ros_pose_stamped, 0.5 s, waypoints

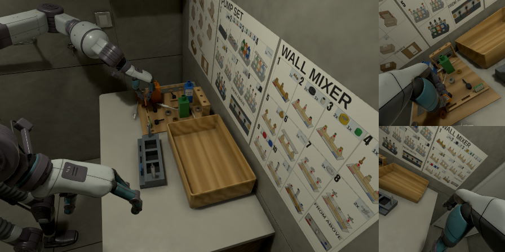R 612 -354 1211, 1 0 -100, 100 0 1, 119, tips 21 -14 152, 30 130 154, 6 130 154. L 671 338 1000, 0 0 -100, -99 -17 0, 0, tips 21 -47 152, 34 -67 154, 8 -68 153. Camera 765 -637 1711, 10 72 -69, 99 -11 2
right_pose: {position: {x: 0.6125, y: -0.3539, z: 1.2107}, orientation: {x: 0.707, y: 0.707, z: 0.003, w: 0.002}}
right_gripper: {position: 0.1190}
right_thumb: {thumb_x: 0.0213, thumb_y: -0.0137, thumb_z: 0.1519}
right_index: {index_x: 0.0299, index_y: 0.1297, index_z: 0.1536}
right_middle: {middle_x: 0.0058, middle_y: 0.1303, middle_z: 0.1545}
left_pose: {position: {x: 0.6708, y: 0.3375, z: 0.9998}, orientation: {x: -0.764, y: 0.645, z: 0.000, w: 0.001}}
left_gripper: {position: 0.0000}
left_thumb: {thumb_x: 0.0213, thumb_y: -0.0474, thumb_z: 0.1523}
left_index: {index_x: 0.0336, index_y: -0.0666, index_z: 0.1545}
left_middle: {middle_x: 0.0084, middle_y: -0.0678, middle_z: 0.1535}

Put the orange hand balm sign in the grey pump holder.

right_pose: {position: {x: 0.6124, y: -0.3538, z: 1.2099}, orientation: {x: 0.707, y: 0.707, z: 0.000, w: 0.000}}
right_thumb: {thumb_x: 0.0212, thumb_y: -0.0135, thumb_z: 0.1519}
right_index: {index_x: 0.0300, index_y: 0.1295, index_z: 0.1536}
right_middle: {middle_x: 0.0057, middle_y: 0.1302, middle_z: 0.1545}
left_pose: {position: {x: 0.6650, y: 0.2431, z: 1.0477}, orientation: {x: -0.764, y: 0.645, z: -0.004, w: -0.003}}
left_gripper: {position: 0.0009}
left_thumb: {thumb_x: 0.0236, thumb_y: -0.0685, thumb_z: 0.1439}
left_index: {index_x: 0.0309, index_y: -0.0546, index_z: 0.1496}
left_middle: {middle_x: 0.0078, middle_y: -0.0590, middle_z: 0.1489}
